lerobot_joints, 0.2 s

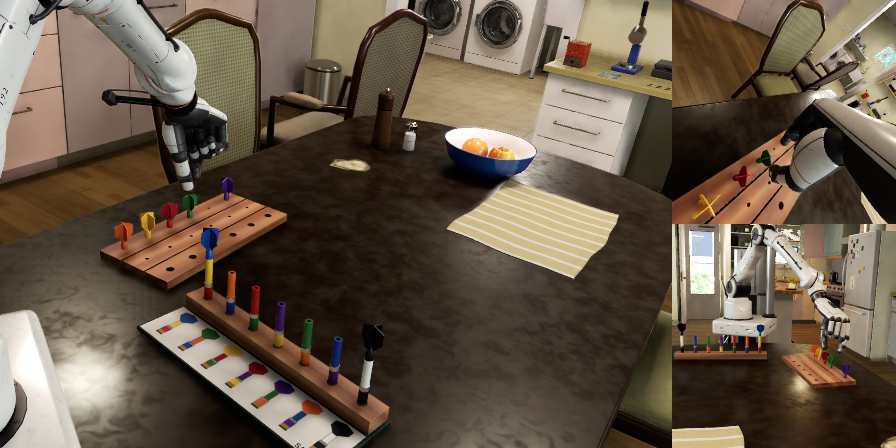R joints -49 35 89 -10 21 -11, 540 554 108, 12 -7 -99, 55 83 0, 25, tips 21 34 177, 22 100 179, 9 62 105, -14 57 93, -30 55 85. Torso joints 460. Camera 102 -638 659, 50 74 -45, 85 -51 11
{"j1.pos": -48.7, "j2.pos": 34.9, "j3.pos": 89.3, "j4.pos": -10.4, "j5.pos": 20.5, "j6.pos": -11.2, "grip.pos": 19, "thumb_x.pos": 21.0, "thumb_y.pos": 34.0, "thumb_z.pos": 177.0, "index_x.pos": 21.7, "index_y.pos": 99.9, "index_z.pos": 178.5, "middle_x.pos": 8.8, "middle_y.pos": 61.6, "middle_z.pos": 105.2, "ring_x.pos": -14.2, "ring_y.pos": 56.8, "ring_z.pos": 93.5, "little_x.pos": -30.2, "little_y.pos": 55.3, "little_z.pos": 84.9, "t1.pos": 460.4}

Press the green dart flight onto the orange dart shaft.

{"j1.pos": -48.7, "j2.pos": 34.9, "j3.pos": 89.3, "j4.pos": -10.4, "j5.pos": 20.6, "j6.pos": -11.3, "grip.pos": 19, "thumb_x.pos": 21.0, "thumb_y.pos": 34.1, "thumb_z.pos": 177.0, "index_x.pos": 21.3, "index_y.pos": 99.5, "index_z.pos": 177.9, "middle_x.pos": 8.5, "middle_y.pos": 62.1, "middle_z.pos": 105.1, "ring_x.pos": -14.3, "ring_y.pos": 57.3, "ring_z.pos": 93.4, "little_x.pos": -29.9, "little_y.pos": 55.8, "little_z.pos": 84.3, "t1.pos": 460.4}
